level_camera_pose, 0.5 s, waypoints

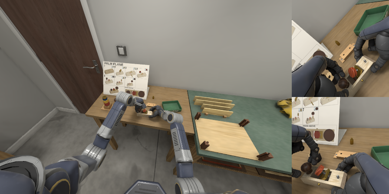R 35 603 453, -66 74 13, 18 -1 98, 32, tips 15 23 124, 25 70 125, 6 70 125, -10 43 56, -22 42 51. L -49 564 464, 0 100 0, -44 0 -90, 27, tips 15 -26 124, 23 -68 125, 7 -68 125, -10 -41 60, -22 -40 54. Base. Head 6 43. Camera 626, 0 68 73, 100 0 0
R509651363434574513518499598032t500500500i500500500m500500500r500500500l500500500 L488641366500600500456500410027t500500500i500500500m500500500r500500500l500500500 B500500500 E500500

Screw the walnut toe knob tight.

R509651363434574513518500598017t504534488i498483495m499484494r500499500 L488641366500600501558501418027t500499500r500501506l500500505
